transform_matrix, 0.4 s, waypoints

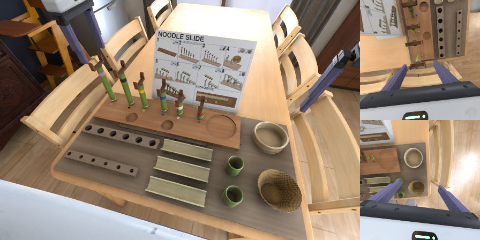R 450 -272 1002, -1 0 -100, -24 -97 0, 128. L 579 437 990, 0 0 -100, -100 1 0, 90. Base. Head 14 52. Camera 143 18 1279, 60 15 -79, 24 -97 0
right matrix: 0.971 -0.239 -0.008 0.450 -0.239 -0.971 -0.002 -0.272 -0.008 0.004 -1.000 1.002; gripper: 0.128
left matrix: -0.013 -1.000 0.004 0.579 -1.000 0.013 0.002 0.437 -0.002 -0.004 -1.000 0.990; gripper: 0.090
base: 0.000 0.000 0.000
head: 0.246 0.907

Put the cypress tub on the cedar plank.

right matrix: 0.859 -0.513 -0.002 0.512 -0.513 -0.859 0.003 -0.254 -0.003 -0.001 -1.000 0.894
left matrix: -0.013 -1.000 -0.001 0.506 -1.000 0.013 0.001 0.348 -0.001 0.001 -1.000 0.987; gripper: 0.062
head: 0.247 0.905
